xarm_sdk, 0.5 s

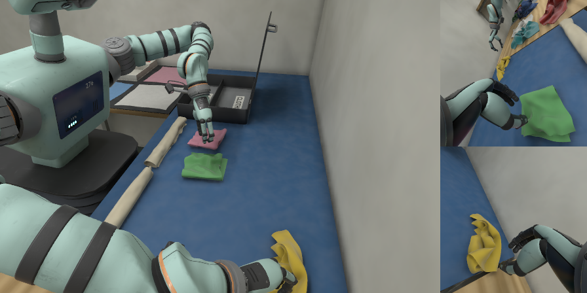R 682 -319 102, 19 15 -97, 78 58 24, 28, tips 13 19 105, 18 60 106, 3 60 105. L 452 79 109, 0 0 -100, -62 78 0, 30, tips 13 -18 105, 18 -60 105, 3 -61 105. Base. Camera 662 -528 527, -21 79 -58, 97 25 0
right.set_servo_cartesian([682.4, -319.1, 102.0, 166.0, -0.3, 126.6])
right.set_gripper_position(297)
right.move_thumb(12.6, 18.9, 104.5)
right.move_index(17.6, 59.8, 105.7)
right.move_middle(3.3, 59.6, 105.1)
left.set_servo_cartesian([451.8, 79.4, 109.4, -179.9, 0.1, -141.4])
left.set_gripper_position(313)
left.move_thumb(12.9, -18.2, 104.6)
left.move_index(17.7, -60.4, 105.5)
left.move_middle(3.3, -60.5, 105.3)
base.move(0.0, 0.0, 0.0)

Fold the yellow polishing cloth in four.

right.set_servo_cartesian([688.8, -321.4, 95.2, 165.9, 0.0, 135.3])
right.set_gripper_position(279)
right.move_thumb(12.6, 19.8, 104.5)
right.move_index(17.6, 58.3, 105.7)
right.move_middle(3.3, 59.3, 105.1)
left.set_servo_cartesian([537.3, 24.9, 115.7, -173.5, 0.3, -140.4])
left.set_gripper_position(281)
left.move_thumb(12.9, -19.1, 104.6)
left.move_index(17.7, -59.0, 105.5)
left.move_middle(3.3, -59.5, 105.3)
base.move(-0.1, 0.0, 0.0)
